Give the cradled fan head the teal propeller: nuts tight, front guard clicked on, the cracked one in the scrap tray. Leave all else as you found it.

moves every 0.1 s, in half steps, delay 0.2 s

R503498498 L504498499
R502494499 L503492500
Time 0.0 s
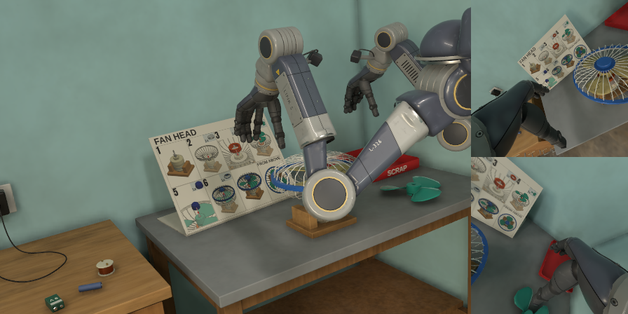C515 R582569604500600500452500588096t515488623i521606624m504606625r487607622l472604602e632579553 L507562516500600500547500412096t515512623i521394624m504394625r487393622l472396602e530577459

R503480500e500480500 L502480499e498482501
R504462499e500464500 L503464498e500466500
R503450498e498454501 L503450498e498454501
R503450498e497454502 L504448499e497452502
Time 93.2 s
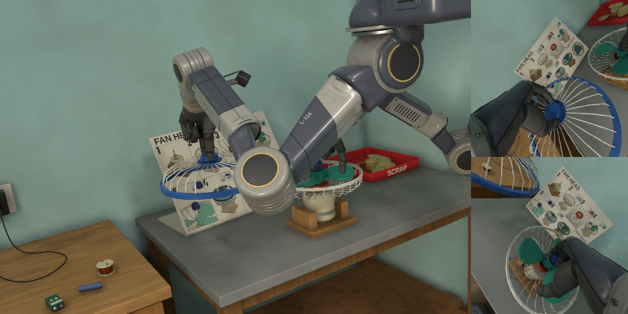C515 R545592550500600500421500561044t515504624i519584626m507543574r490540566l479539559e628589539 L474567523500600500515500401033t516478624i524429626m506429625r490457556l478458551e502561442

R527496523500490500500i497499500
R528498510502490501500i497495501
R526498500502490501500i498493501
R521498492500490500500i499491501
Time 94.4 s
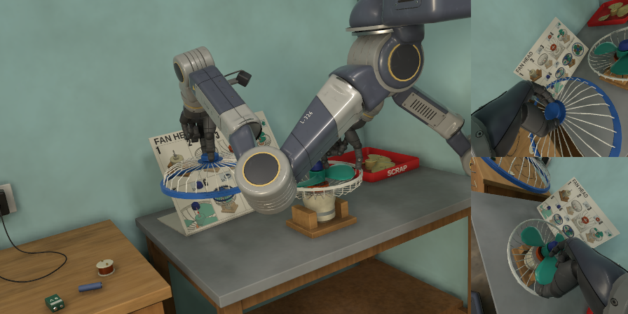C515 R556592550500600500410500543045t515504624i516585625m507543574r490540566l479539559e638592536 L474567523500600500515500401033t516478624i524429626m506429625r490457556l478458551e503561441

hold
hold
hold
R488498503
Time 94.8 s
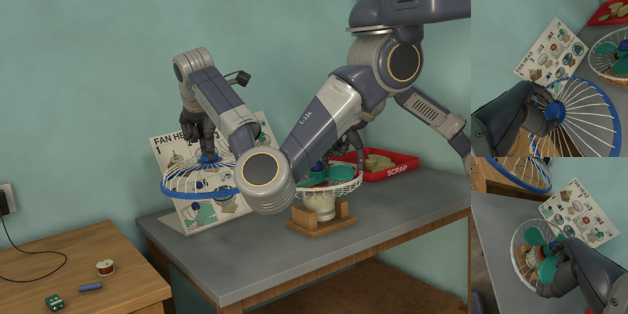C515 R556592550500600500410500543047t515504624i516589625m507543574r490540566l479539559e638592536 L474567523500600500515500401033t516478624i524429626m506429625r490457556l478458551e503561442

R473498508
R473500506500494500500
R479500504500488500500i499506500
R483502510500486500500i499510499
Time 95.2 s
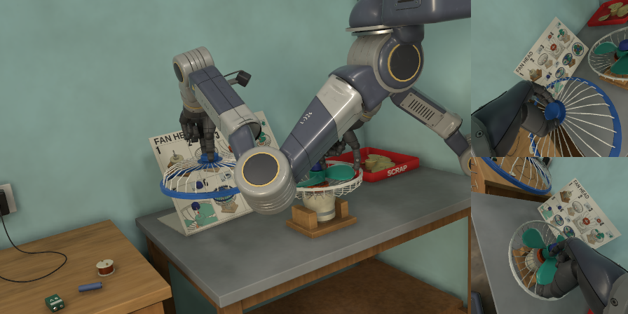C515 R552592551500600500409500542043t515504624i516582626m507543574r490540566l479539559e635591538 L474567523500600500515500401033t516478624i524429626m506429625r490457556l478458551e503561442

R483500519500486500500i498511499
R488500528500486500500i497513499
R497500533500488500500i496512499
R505500539502490501500i496509498
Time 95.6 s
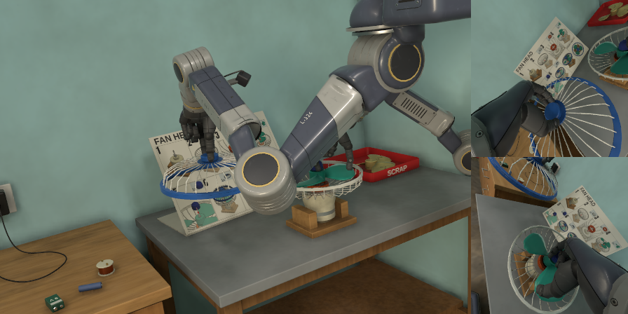C515 R548592551500600500405500532044t515504624i517583626m507543574r490540566l479539559e633590540 L474567523500600500515500401033t516478624i524429626m506429625r490457556l478458551e503561442

R514498534502488501500i496501499
R519498526499486502500i498497500
R521498518499486502500i499495501
R524498510500486500500i500493501
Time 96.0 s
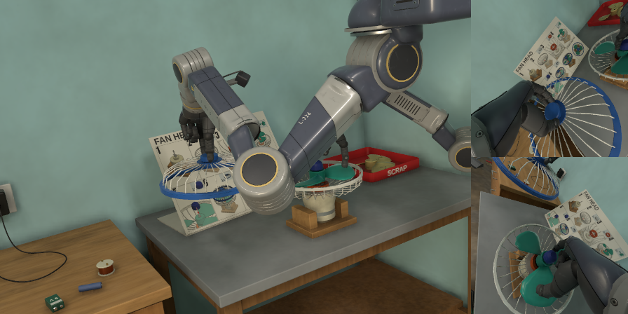C515 R548592558500600501402500522051t515504624i514598624m507543574r490540566l479539559e633589543 L474567524500600500514500401033t516478624i524429626m506429625r490457556l478458551e502561442

R524498504500486500500i501492501
R522500494500484500500i503491502
R519500486500484500500i504490502
R514500478500484500500i504491502
